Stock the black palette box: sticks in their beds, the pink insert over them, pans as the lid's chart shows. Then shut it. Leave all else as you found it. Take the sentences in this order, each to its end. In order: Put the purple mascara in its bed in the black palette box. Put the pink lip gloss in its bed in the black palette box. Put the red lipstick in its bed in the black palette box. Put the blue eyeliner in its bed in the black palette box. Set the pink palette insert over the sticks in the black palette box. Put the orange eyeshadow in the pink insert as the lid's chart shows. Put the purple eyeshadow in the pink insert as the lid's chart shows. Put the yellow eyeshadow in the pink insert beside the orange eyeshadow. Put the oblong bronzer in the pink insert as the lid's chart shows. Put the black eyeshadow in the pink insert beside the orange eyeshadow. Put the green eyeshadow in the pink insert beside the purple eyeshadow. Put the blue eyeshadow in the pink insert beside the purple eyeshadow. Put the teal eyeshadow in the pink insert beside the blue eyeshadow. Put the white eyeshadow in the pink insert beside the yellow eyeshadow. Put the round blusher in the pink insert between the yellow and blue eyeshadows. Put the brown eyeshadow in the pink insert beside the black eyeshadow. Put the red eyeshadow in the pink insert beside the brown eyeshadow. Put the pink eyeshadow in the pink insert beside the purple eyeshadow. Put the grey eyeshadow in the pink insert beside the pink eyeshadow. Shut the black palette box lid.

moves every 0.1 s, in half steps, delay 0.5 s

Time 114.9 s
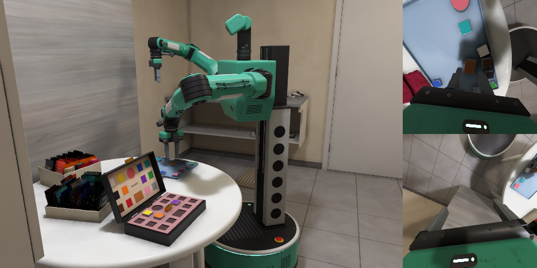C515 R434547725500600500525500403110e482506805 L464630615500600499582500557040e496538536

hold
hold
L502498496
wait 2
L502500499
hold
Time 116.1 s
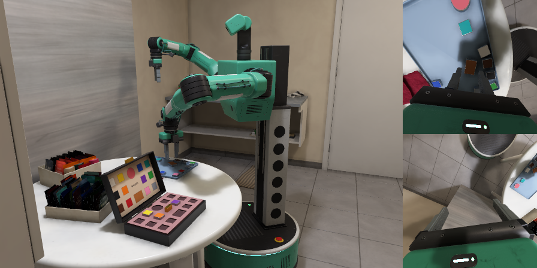C515 R434547725500600500525500403110e482506805 L464631614500600500582500557040e496539536

L502516499
L503506501
hold
L502500499
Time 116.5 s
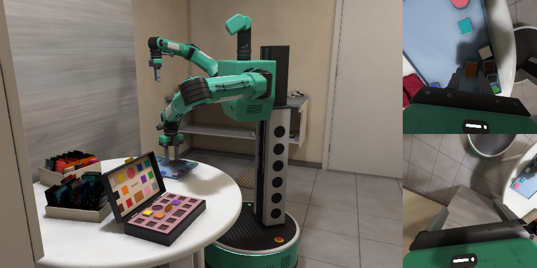C515 R434547725500600500525500403110e482506805 L464635614500600500582500557040e496541537

L502500499500498500496
hold
hold
hold
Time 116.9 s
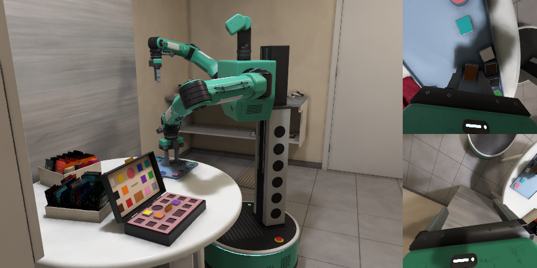C515 R434546725500600500525500403110e482506805 L464639614500600500582500557040e495544537

hold
L502498499501502502496
hold
L502498499500500500496
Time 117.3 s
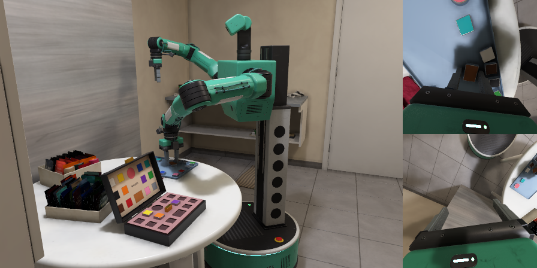C515 R434547725500600500525500403110e482506805 L464639614500600500582500558040e495544537

hold
L502500499500500500496
hold
L503498501500500500496
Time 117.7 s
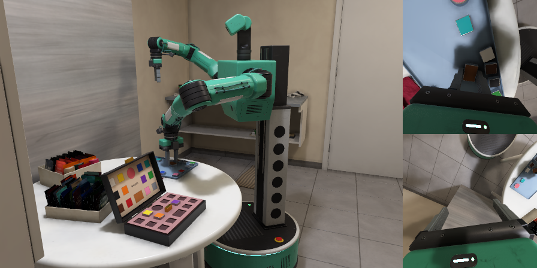C515 R434547725500600500525500403110e482506805 L464639614500600500582500557032e496544537

hold
L502498499500500500505
hold
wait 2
L503490501
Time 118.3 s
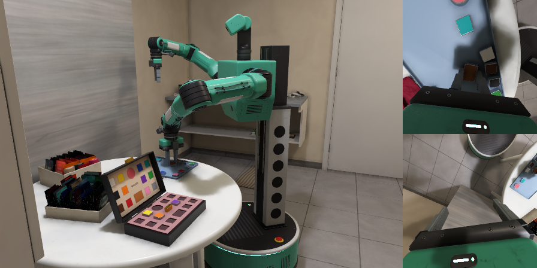C515 R434546725500600500525500403110e482506805 L464639614500600500582500557029e496544537

L502480499
L504474492
L506470481
L510468454500502500500e537474465
L516468428500508500500e558474451
L520470409500514500500e576474441
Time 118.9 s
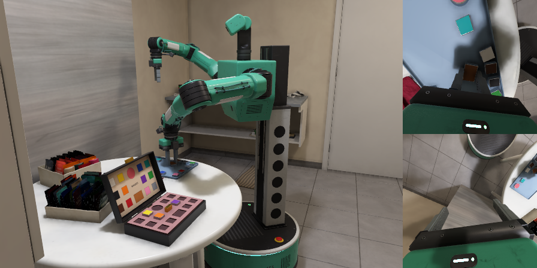C515 R434547725500600500525500403110e482506805 L464638614500600500582500557029e496543537

L523470399500520500500e588478440
L521468396500524500500e594480443
L521472396499526498500e593486451
L520474394499528498500e593488459
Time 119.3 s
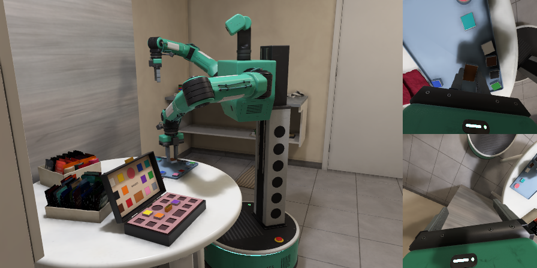C515 R434547725500600500525499403110e482505805 L465632610500600500582500557029e500539533

L520476394500528500500
L520478394498528501500
L520480394497528499500
L520482394499528498500
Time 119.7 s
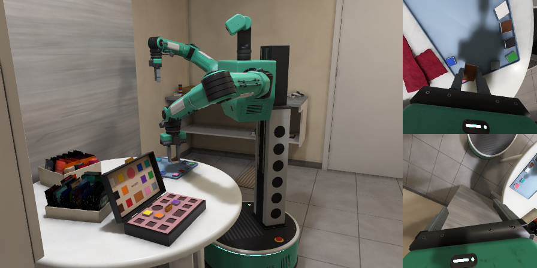C515 R434546725500600500525500403110e482505805 L469626589500600500589500545029e519534519

L517484394500528500500e576506487
L516486392498528501500e565504492
L516488392498528501500
L516492395499528498500
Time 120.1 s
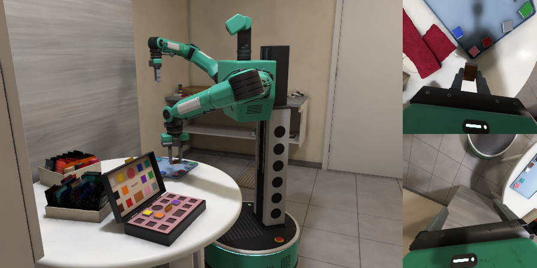C515 R434546725500600500525500403110e482506805 L473621566500600501597500525029e541533511

L514494393499528498500
L513498392498528501500
L513502392498528501500
L512504393497528499500
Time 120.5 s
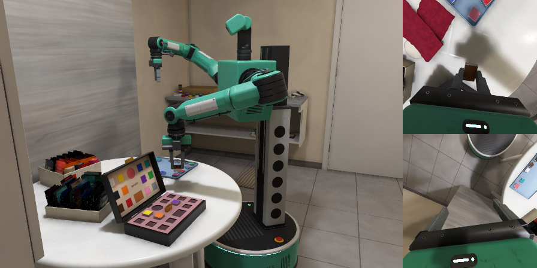C515 R434546725500600500525500403110e482505805 L477617542500600501600500504029e559535508

L510508394497528499500
L509514397500526500500e491498501
L507520401500522500500e483496500
L503524416498514501500e476498500
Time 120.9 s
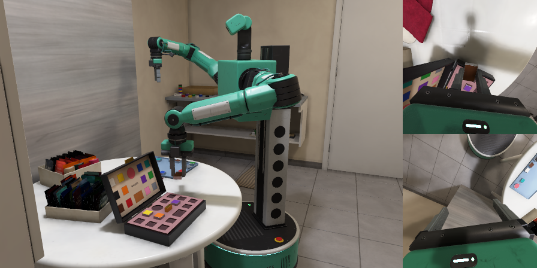C515 R434546725500600500525500403110e482505805 L480617519500600501599500483029e569538507

L503530437497508499500e474498501
L502526464
L501520487
L502512499
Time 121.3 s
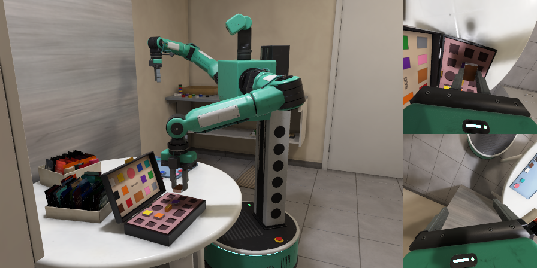C515 R434546725500600500525500403110e482505805 L482619495501600501593500464029e571539507

L501506502
L501502502
hold
hold
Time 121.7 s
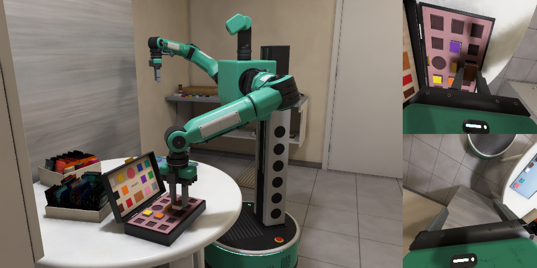C515 R434546725500600500525500403110e482506805 L483625481501600500590500457029e566538507

hold
hold
hold
L501496504
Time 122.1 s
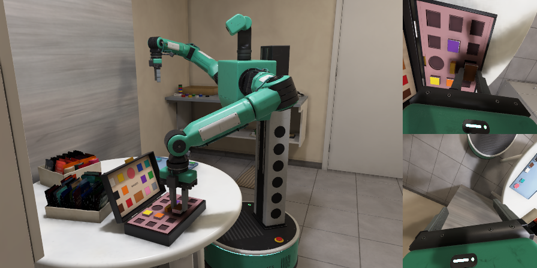C515 R434546725500600500525500403110e482506805 L483628480501600500590499457029e565539507

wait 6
L501508502
L501516502
L501516502
L501510502
L501506502
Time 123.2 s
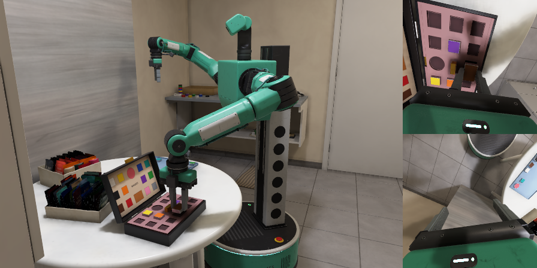C515 R434546725500600500525500403110e482506805 L483628481501600500590499457029e565539507

Le503510501
L501500502
hold
hold
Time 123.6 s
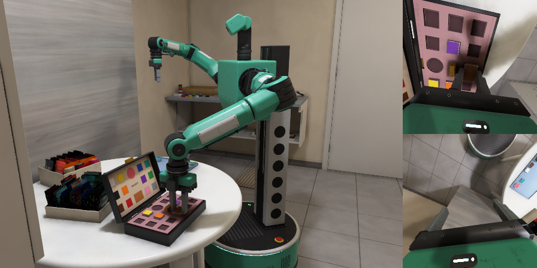C515 R434546725500600500525500403110e482506805 L483631481501600500590499457029e564539507

hold
hold
L501500502500500500510
L501500502500500500507
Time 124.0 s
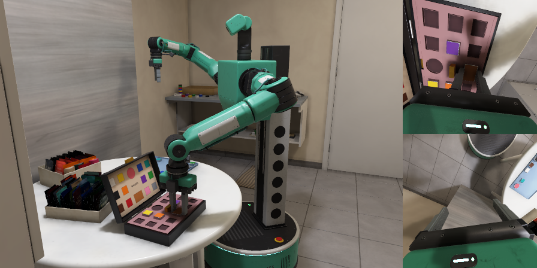C515 R434546725500600500525500403110e482506805 L483631481501600500590499457029e564540507

hold
L503498501
hold
hold
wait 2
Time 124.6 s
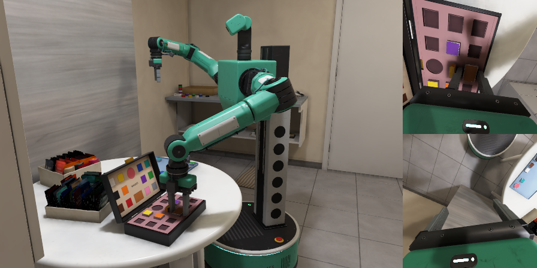C515 R434546725500600500525500403110e482506805 L483632481501600500590499457036e564540507

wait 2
L503490501
L503480501
L501468504
L500464514
L497466541500496500500
L494474569500492500500
L492480591500482500500
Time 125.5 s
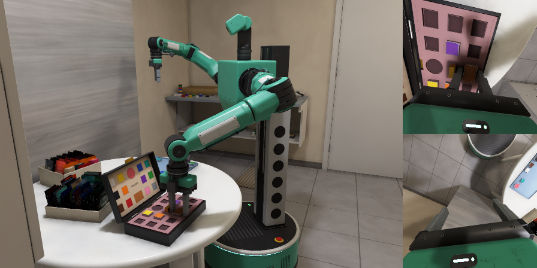C515 R434546725500600500525500403110e482506805 L483631481501600500590499457036e564540507

L492484605501474502500
L491488610501468502500
L492490609500464500500
L491492610500462500500
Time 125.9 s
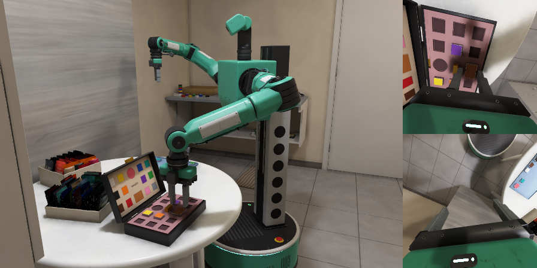C515 R434546725500600500525500403110e482506805 L483625485501600500591500458036e567539507

L492496612500462500500
L496498612502462499500e462492502
L496498612503462501500e458488502
L496500612501462502500e453490503
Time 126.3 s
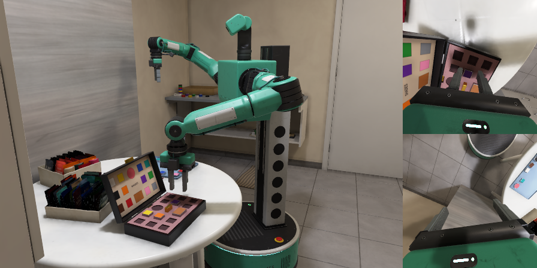C515 R434546725500600500525500403110e482506805 L480622506500600500597500475036e569539507

L498502610501462502500e446492506
L500504609503460501500
L500504609502460499500
L501508611500462500500
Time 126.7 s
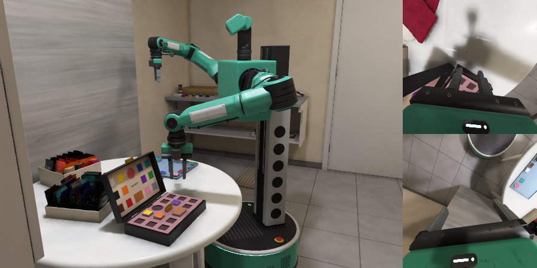C515 R434546725500600500525500403110e482505805 L478621530501600499600499503036e564539507

L502510610500462500500
L505510610501462502500e412500526
L505510610501462502500e409504530
L507512609503462501500e404510541
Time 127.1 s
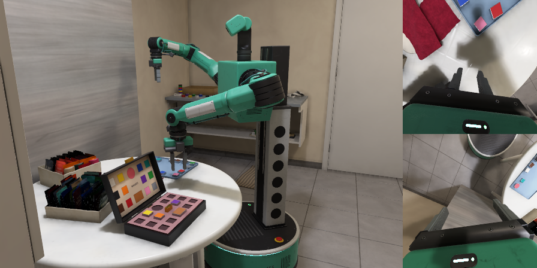C515 R434546725500600500525500403110e482506805 L477621554500600500595500531036e553537508

L508516608502462499500e403518547
Re496502498 L507514606500464500500e405520553
L509514605501468502500e407524559
L507514592501478502500e422524556
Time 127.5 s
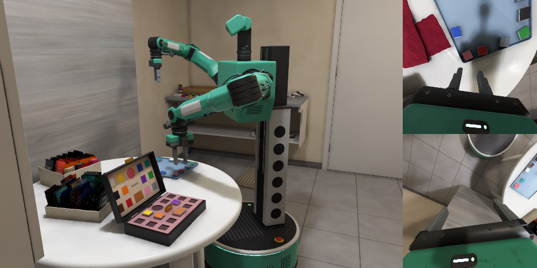C515 R434546725500600500525500403110e482506805 L477624578500600499582500557036e535537513

L507512575503488501500e439520549
L505506550502494499500
L506504530500498500500
L503502515
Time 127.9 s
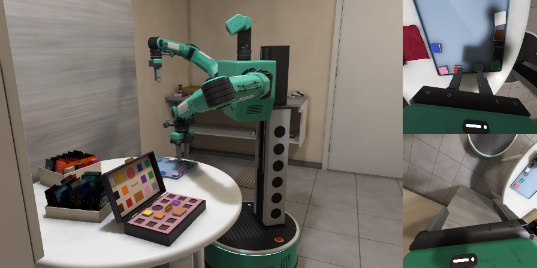C515 R434547725500600500525500403110e482506805 L478627602501600499563500577036e514540523

L503500508
hold
hold
hold
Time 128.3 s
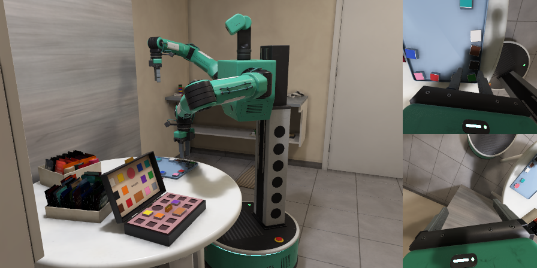C515 R434547725500600500525500403110e482506805 L479629618501600500554500584036e499544533

hold
hold
hold
hold
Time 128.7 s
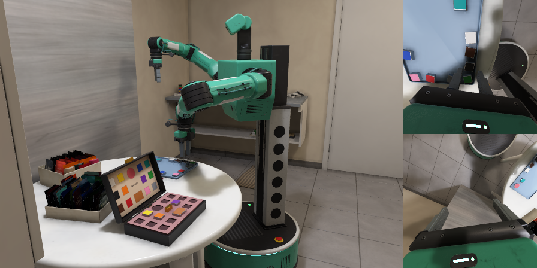C515 R434547725500600500525500403110e482506805 L480630621500600500554500584036e497545535

L501500497
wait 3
L502518499500498500500
L501534497
L501536497
L500526500
L503516501
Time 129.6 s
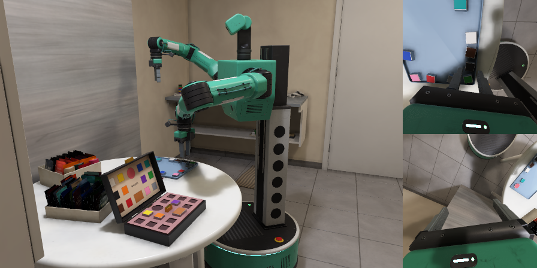C515 R434547725500600500525500403110e482506805 L479630620500600500554500584036e498545535

L502506499
hold
hold
L500500500500500500496
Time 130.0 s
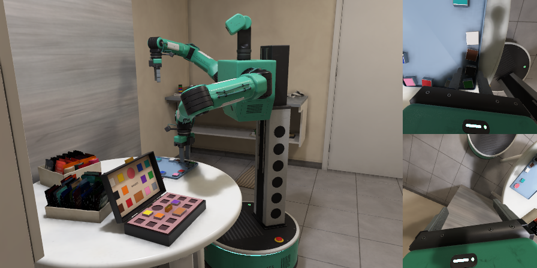C515 R434547725500600500525500403110e482506805 L479637620501600500553500585036e497548535

hold
L502500499501500502496
hold
L502500499500500500496
hold
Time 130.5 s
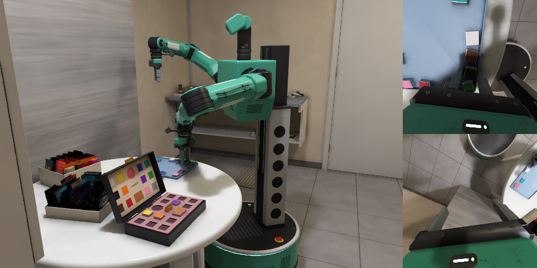C515 R434546725500600500525500403110e482506805 L479638620500600500553500585036e497550536

L502500499500500500496
hold
L502500499500500500496
hold
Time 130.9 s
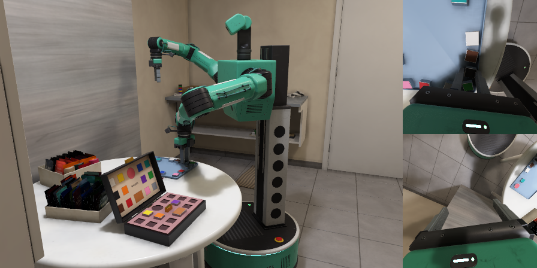C515 R434547725500600500525500403110e482506805 L479638620500600500553500585028e498550535

L503500501500500500505
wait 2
L502490499
L503482498
L502474492
L502468482
L504466456500502500500e535466466
L506466428500506500500
